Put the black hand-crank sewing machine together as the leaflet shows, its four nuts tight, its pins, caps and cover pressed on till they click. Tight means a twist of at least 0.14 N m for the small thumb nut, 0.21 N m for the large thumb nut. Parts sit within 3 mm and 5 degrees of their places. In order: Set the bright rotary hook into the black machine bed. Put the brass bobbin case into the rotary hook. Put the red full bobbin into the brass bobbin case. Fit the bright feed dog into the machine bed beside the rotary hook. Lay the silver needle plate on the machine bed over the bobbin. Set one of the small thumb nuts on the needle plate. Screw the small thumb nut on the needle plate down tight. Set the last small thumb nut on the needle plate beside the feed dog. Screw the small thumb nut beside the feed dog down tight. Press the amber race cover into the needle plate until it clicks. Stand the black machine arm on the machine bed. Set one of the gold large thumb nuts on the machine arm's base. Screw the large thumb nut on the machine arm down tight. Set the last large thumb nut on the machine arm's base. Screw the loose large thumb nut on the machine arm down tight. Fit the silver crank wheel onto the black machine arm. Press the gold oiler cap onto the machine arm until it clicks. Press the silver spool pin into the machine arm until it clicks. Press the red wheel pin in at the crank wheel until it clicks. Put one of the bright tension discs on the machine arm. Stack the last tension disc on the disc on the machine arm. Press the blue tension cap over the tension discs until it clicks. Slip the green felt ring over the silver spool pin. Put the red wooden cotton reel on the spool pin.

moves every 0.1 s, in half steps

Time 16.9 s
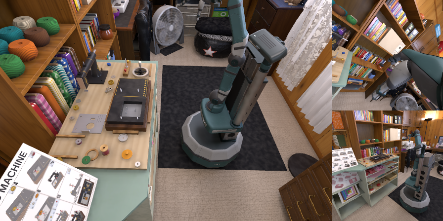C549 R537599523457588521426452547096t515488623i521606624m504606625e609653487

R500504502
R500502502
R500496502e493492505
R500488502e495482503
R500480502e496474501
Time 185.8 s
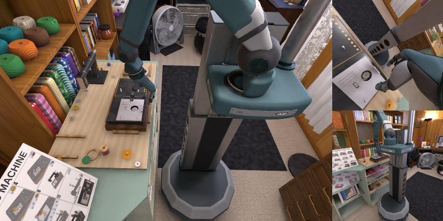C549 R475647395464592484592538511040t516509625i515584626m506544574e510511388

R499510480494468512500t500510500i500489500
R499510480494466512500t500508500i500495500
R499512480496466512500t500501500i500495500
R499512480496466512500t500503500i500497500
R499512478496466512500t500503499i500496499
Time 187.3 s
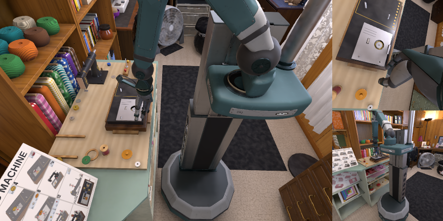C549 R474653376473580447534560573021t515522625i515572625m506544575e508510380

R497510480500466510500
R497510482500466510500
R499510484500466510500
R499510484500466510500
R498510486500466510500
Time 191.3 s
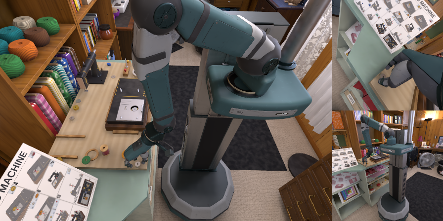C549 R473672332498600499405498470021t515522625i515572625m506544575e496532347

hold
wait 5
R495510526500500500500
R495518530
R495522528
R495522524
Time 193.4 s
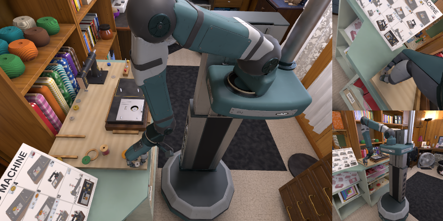C549 R474676334498600499404498471007t516532625i515565626m506544575e493536347

Rt501512496i502489496m500500497
Rt501515495i502485495
Rm500500497
Rm500500497
Rm500500497
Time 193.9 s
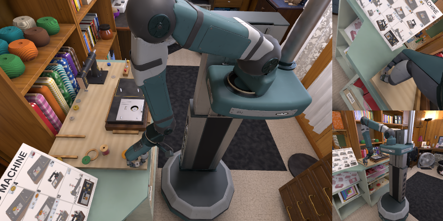C549 R473676334498600499404498471005t516533624i515563625m507544570e493536347

Rm500500497
hold
R495496520m500500497
R495488520498500498500
R495480518
R495472518m500500497
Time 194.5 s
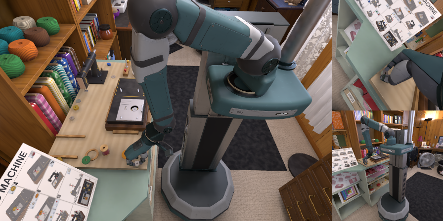C549 R473673334499600499404499471005t516533624i515563625m507544566e494533347

R495462524498500500500
R495452534498504500500
R494452558498510500500m500501498
R491460588500518500500
R490470612500524498500
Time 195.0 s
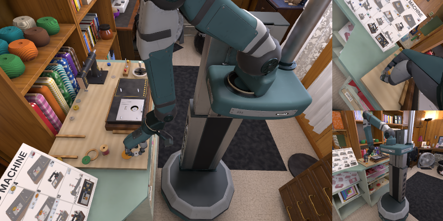C549 R473663339498600499403498477006t516533624i515563625m507545563e500522354

R490476624498528500500
R492480628498530500500
R495482632500532500500
R493484632500530500500
R494486628500530500500
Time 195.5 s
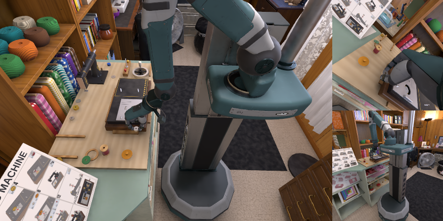C549 R471656367498600499400498506006t516533624i515563625m507545563e502516373

R496490618500526500500
R500494604500522500500
R503502586500516500500
R502510564500510502500
R504512546
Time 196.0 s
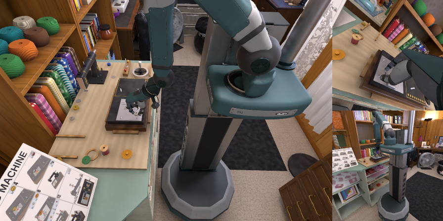C549 R470655385498600499403498524006t516533624i515563625m507545563e504516384

hold
hold
hold
hold
hold
hold
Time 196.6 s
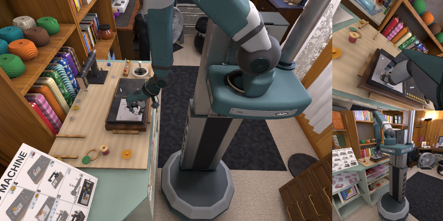C549 R470656387498600500403498525006t516533624i515563625m507545563e504516386

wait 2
R506504514498498500500
R508506508498496500500
R508508506500494500500
R506508510500494500500
R506508514
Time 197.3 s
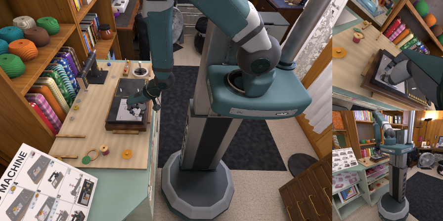C549 R471657384498600500402498522006t516533624i515563625m507545563e503517384

hold
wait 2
R503502522
R503504522
R503506522
R503506522
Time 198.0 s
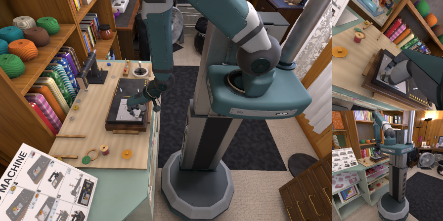C549 R471658384498600500402498521006t516533624i515563625m507545563e502518384

R503508522
R505510522
R505510522
R505512522
R503510522
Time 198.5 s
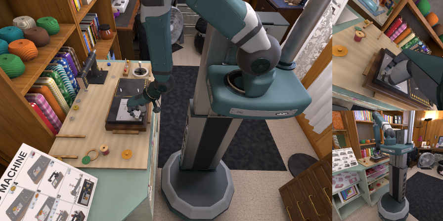C549 R471660384498600500402498521006t516533624i515563625m507545563e500520384

hold
R505502522
hold
hold
hold
hold
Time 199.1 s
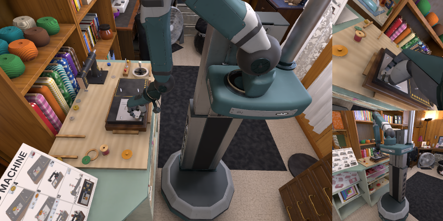C549 R471660384498600500402498521006t516534624i515563625m507545563e500520384

hold
Rt501509497i502491497m500500501
Rt500497500i500503500m500500502
Rt499495500i501505500m500500503
Rt494496500i505503500
Rt489500500i510499500m500500503
Rt487505500i513495500
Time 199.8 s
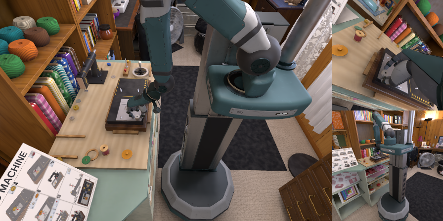C549 R471660384498600500402498521012t511529624i520567625m507545566e500521384

Rt490507500i509494500
Rt498510500i502492499m500500501
Rt507513498i496488497
Rt512515497i494485495m500500501
Rt513510498i495490497
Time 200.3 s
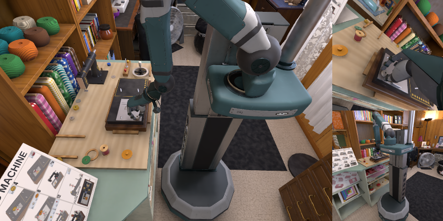C549 R471660384498600500402498521000t504538624i527558624m507545568e500521384

R503500520
Rt512510497i494490496m500500501
Rt513511496
Rt513513495i495488495
Rt513514495i496488495
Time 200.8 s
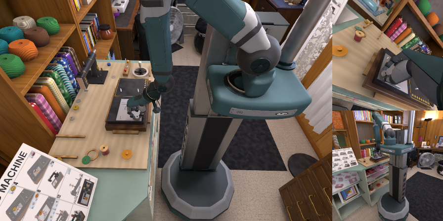C549 R471660384498600500402498521004t508534624i522561625m507545569e500520384

Ri496487495
Rt511516494
Rt510517494i498485495
Rt504500500i497501500
R505502522t503497500i498504500
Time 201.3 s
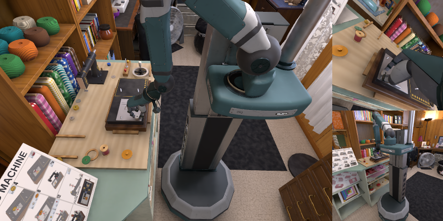C549 R471660384498600500402498521007t515532625i515564626m507545569e500520384

Rt502496500i499505500
Rt498497499i502503499
Rt491500500i508500500
Rt486504500i513496500
Rt486506500i512494500
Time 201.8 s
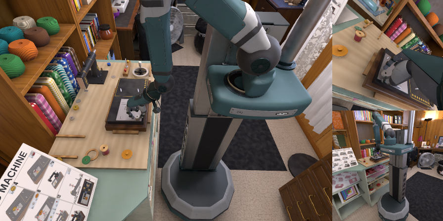C549 R471660384498600500402498521009t506531625i525565625m507545569e500520384

Rt494508499i506493499
Rt504512499i499489498
Rt511515498i494486496
Rt513511499
Rt513510498
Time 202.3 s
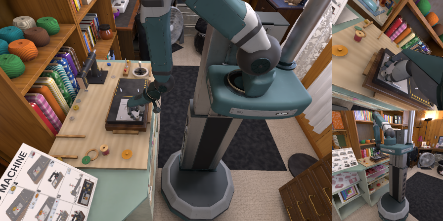C549 R471660384498600500402498521000t505537625i526559625m507545569e500520384

Ri495490496
Rt513511496
Rt512513495i494489495
Rt513514495i495488495
Rt512515495i495487495
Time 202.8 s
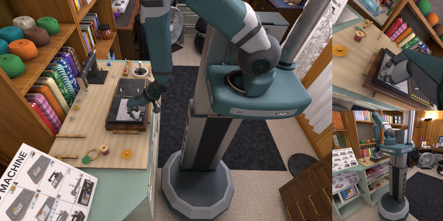C549 R471660384498600500402498521005t510534625i520562625m507545569e500520384

Rt512516494
Rt510517494
Rt504501499i498501500
Rt502498500i498503500
Rt501496500i498505500
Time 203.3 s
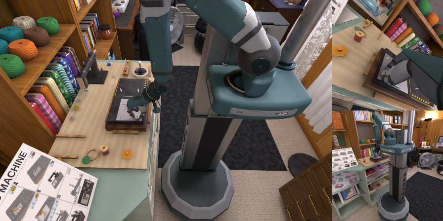C549 R471660384498600500402498521008t516532625i516565626m507545569e500520384

Rt499497499i500503499
Rt494498499i506501499
Rt488502500i511498500
Rt486506500i513495500
Rt490508500i509493500
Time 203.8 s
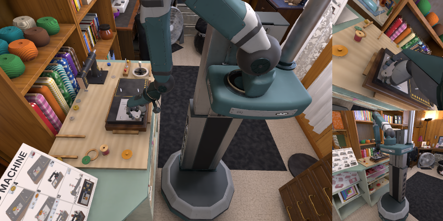C549 R471660384498600500402498521008t504532625i527564625m507545569e500520384

Rt499511499i502490499
Rt508514498i495487497
Rt512515497i493485495
Rt513510499i494490497
Rt513510498
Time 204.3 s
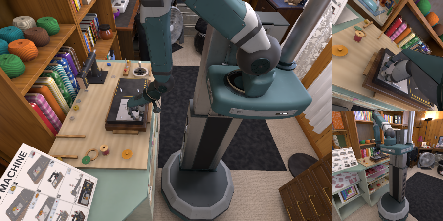C549 R471660384498600500402498521000t505537625i525559625m507545569e500520384

Rt513511497i496490496
Rt513512496i496489495
Rt512513495i495488494
Rt513514495
Rt512516494i496486495
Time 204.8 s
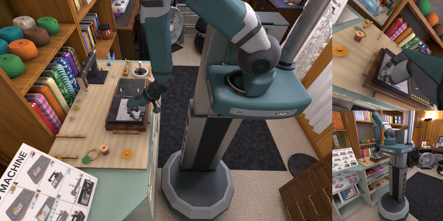C549 R471660384498600500402498521005t511534625i520562625m507545569e500520384

hold
Rt509517494i499485495
Rt503499500i497501500
Rt502496500i498504500
Ri499504500
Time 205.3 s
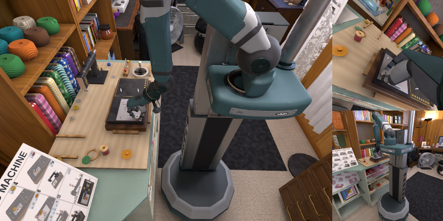C549 R471660384498600500402498521010t517531625i515566625m507545569e500520384

Rt496497499i503503499
Rt489500499i509500499
Rt485504500i513496500
Rt487506500i512494500
Rt496509500i505492500
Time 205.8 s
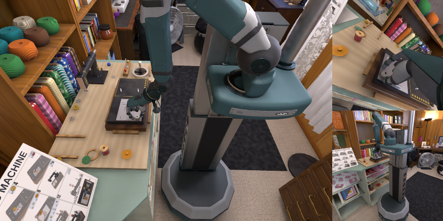C549 R471660384498600500402498521006t502533625i529563625m507545569e500520384

Rt505513499i497488498
Rt511516498i493485496
Rt513511498i494489496
Rt513510498
Rt513511497i495490496
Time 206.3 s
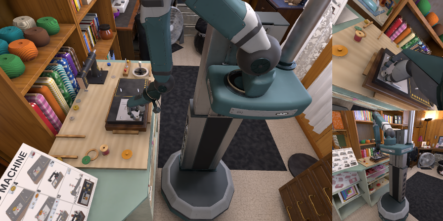C549 R471660384498600500402498521001t505536625i525559625m507545569e500520384

Rt513512496
Rt513513495i495488495
Ri495487495
Rt512515494
Rt511517494i497486495
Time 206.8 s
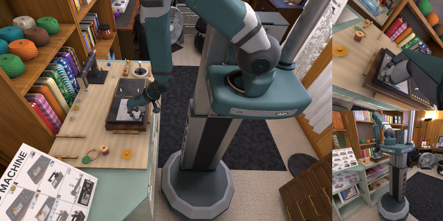C549 R470660384498600500402498521006t511533625i519562625m507545569e500520384

hold
Rt504501500i498501500
Rt502498500i498503500
Rt502496499i499505499
Rt498497499i501503499
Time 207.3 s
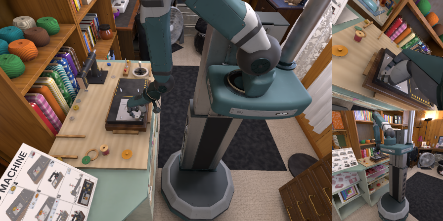C549 R471660384498600500402498521010t517531624i515567625m507545569e500520384

Rt492499499i507501499
Rt486503500i512497500
Rt486506500i513494500
Rt492508500i508493500
Rt502511499i500490498
